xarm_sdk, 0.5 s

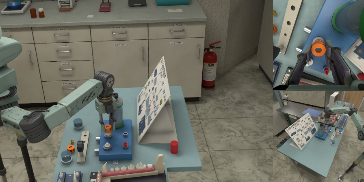R 632 213 103, 0 -1 -100, 53 85 -1, 33. Base. Camera 1444 -910 1090, -43 75 -50, 87 49 -3
arm.set_servo_cartesian([632.3, 212.5, 103.3, -179.6, 0.0, 147.9])
arm.set_gripper_position(232)
base.move(0.0, 0.0, 0.0)

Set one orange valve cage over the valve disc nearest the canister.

arm.set_servo_cartesian([631.2, 213.3, 97.7, -179.6, 0.1, 147.9])
arm.set_gripper_position(215)
